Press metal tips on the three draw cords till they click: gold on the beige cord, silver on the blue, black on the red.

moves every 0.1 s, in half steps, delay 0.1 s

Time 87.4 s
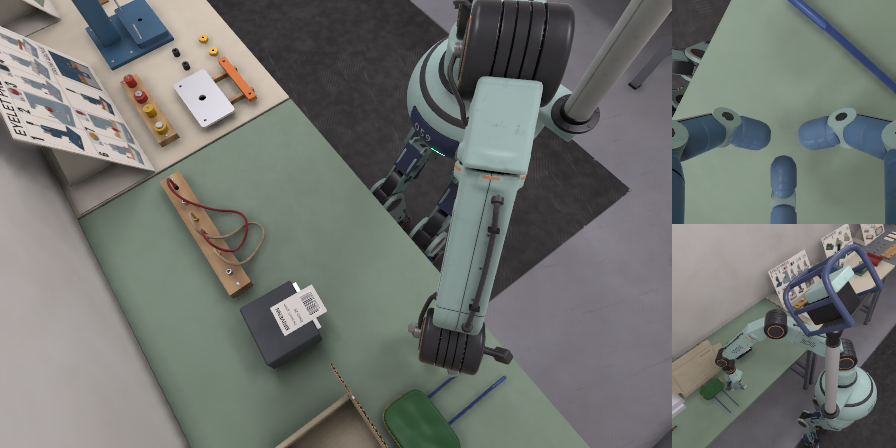C565 R538699280517597519429525435021t500482632i516510633m484509633e537582336

R550514465504500489500
R530512477503500493500
R514510489
R505508497500500498500
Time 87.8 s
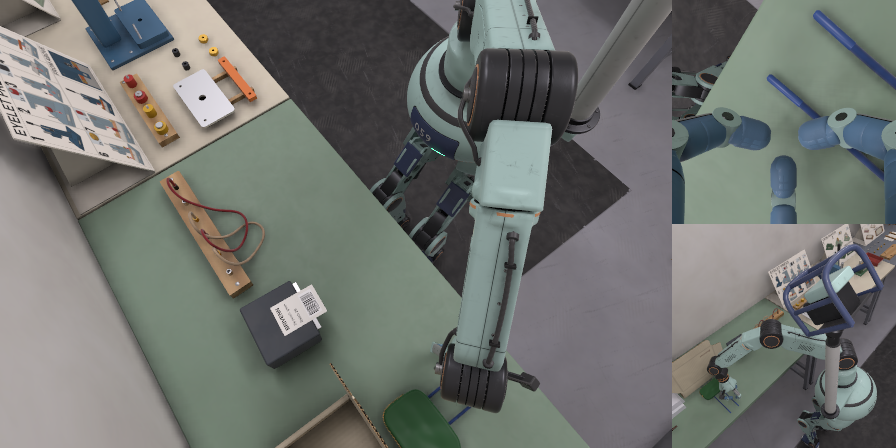C565 R548702274524594523431533436021t500482632i516510633m484509633e541592330

hold
hold
hold
R504504501
R517514503
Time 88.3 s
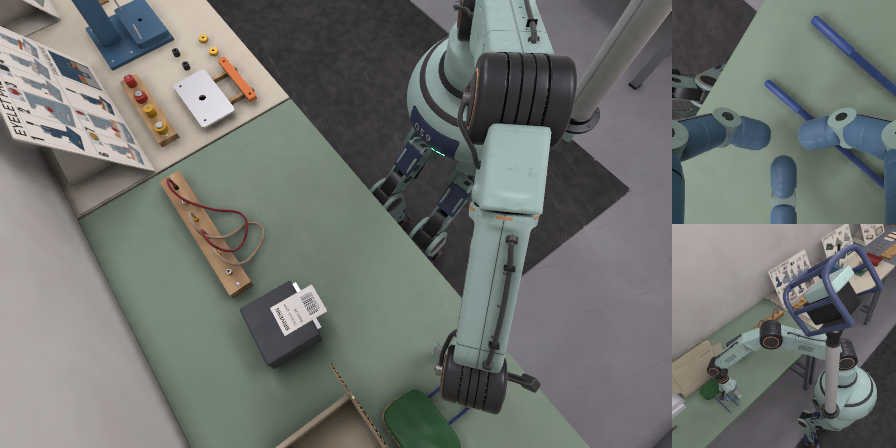C565 R549703273524594522431533436021t500482632i516510633m484509633e541593329

R525520503500498500500
R525522503
R519520502500498500500
R509514502
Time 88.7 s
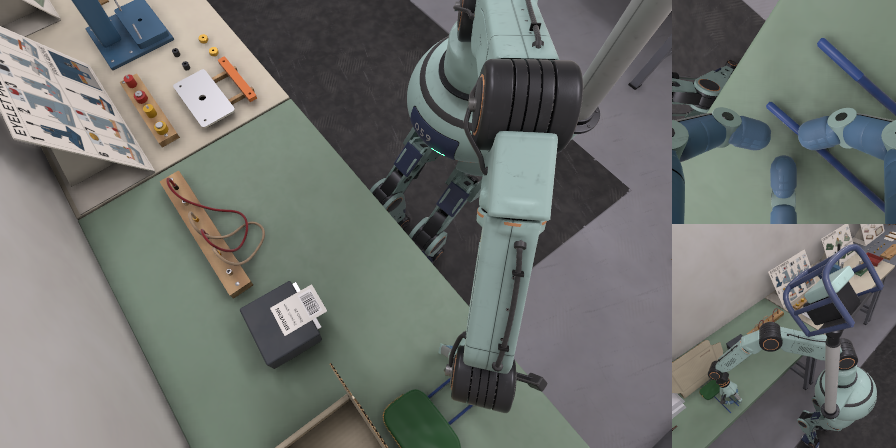C565 R552706274524594523431533435021t500482632i516510633m484509633e543595328

R502510502
R500512500
R500512500
R500510500
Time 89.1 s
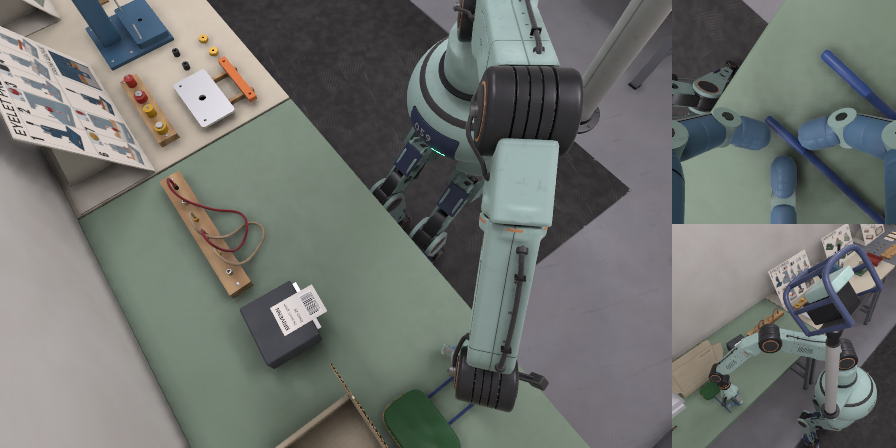C565 R554710274524594523432533435021t500482632i516510633m484509633e544596327

R500510500m500501500
R500512500
hold
Ri500501502m500503502
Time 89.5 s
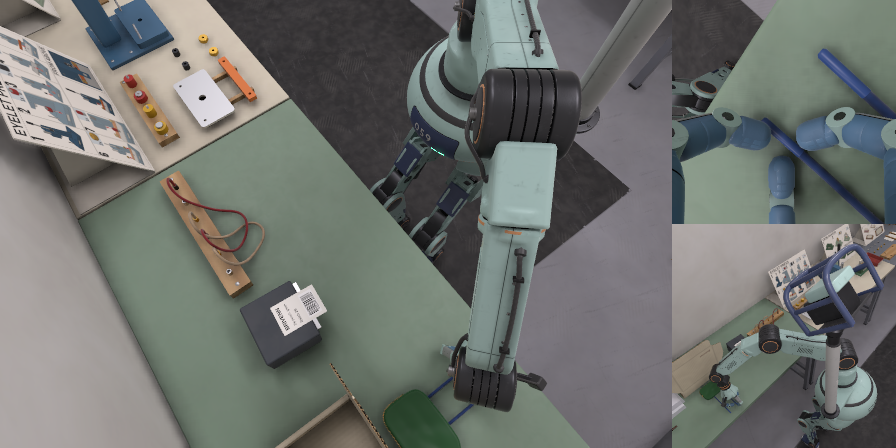C565 R554711274524595522432533434020t500482632i516508631m484507631e543597327

Ri500502503m500504503
hold
Rm499505503
Ri500503503m499505503
